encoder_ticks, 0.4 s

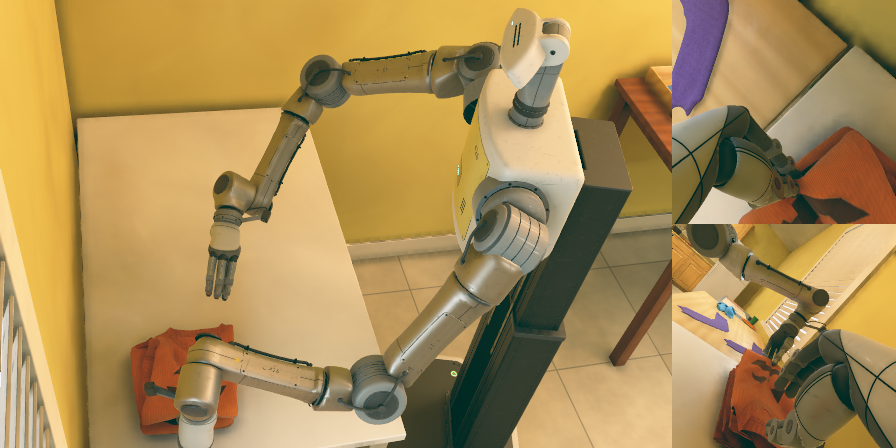R joints 62 31 -100 75 20 28 37, 606 90 907, 8 57 -82, -5 82 56, 32, tips 15 26 134, 24 75 135, 7 75 135, -11 76 132. L joints 25 23 5 81 31 -106 99, 625 393 869, 10 -71 -69, 9 -69 72, 0, tips 17 -42 135, 26 -55 136, 9 -55 136, -11 -52 132. Torso joints 842. Base. Camera 473 1230 2365, -6 -69 -72, -99 -5 12
2751,2399,914,2903,2275,2367,2467,32,15,26,134,24,75,135,7,75,135,-11,76,132,2333,2313,2108,2970,2397,841,3179,0,17,-42,135,26,-55,136,9,-55,136,-11,-52,132,842,0,0,2048

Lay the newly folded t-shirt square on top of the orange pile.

2752,2399,914,2903,2275,2367,2467,32,14,26,134,24,75,135,7,75,135,-11,76,132,2332,2313,2108,2968,2396,844,3178,0,23,-84,113,19,-31,124,6,-42,129,-11,-52,131,842,0,0,2048
